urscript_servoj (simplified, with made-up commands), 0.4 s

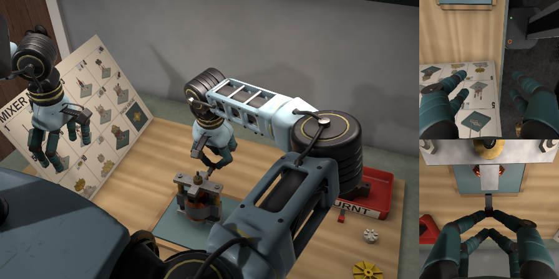R joints 97 25 -105 86 -94 73 156, 555 -87 137, 21 -1 -98, 6 100 0, 9, tips 18 -12 130, 19 13 130, -19 5 130, -19 -6 130. L joints 103 59 -94 124 -81 92 -119, 391 194 215, 1 -1 -100, -100 6 -1, 74, tips 18 45 131, 19 -45 131, -19 -45 131, -19 45 131. Torso joints 755. Base. Camera -116 -324 780, 72 27 -64, 34 -94 -1
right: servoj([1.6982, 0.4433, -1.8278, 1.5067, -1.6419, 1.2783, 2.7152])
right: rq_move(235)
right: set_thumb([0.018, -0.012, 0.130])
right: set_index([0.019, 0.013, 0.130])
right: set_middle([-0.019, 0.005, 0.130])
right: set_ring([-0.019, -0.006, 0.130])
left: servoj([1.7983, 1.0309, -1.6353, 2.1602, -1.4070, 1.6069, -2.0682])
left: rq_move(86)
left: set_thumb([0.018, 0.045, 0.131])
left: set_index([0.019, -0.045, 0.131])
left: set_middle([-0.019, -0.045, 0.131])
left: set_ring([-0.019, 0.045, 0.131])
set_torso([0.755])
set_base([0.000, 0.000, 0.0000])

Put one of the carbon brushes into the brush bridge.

right: servoj([1.7070, 0.4605, -1.8301, 1.5695, -1.6518, 1.2860, 2.7693])
right: rq_move(255)
right: set_thumb([0.018, -0.005, 0.127])
right: set_index([0.019, -0.001, 0.124])
right: set_middle([-0.019, -0.008, 0.124])
right: set_ring([-0.019, 0.006, 0.124])
left: rq_move(85)
left: set_thumb([0.018, 0.046, 0.131])
set_base([0.000, 0.000, 0.0001])
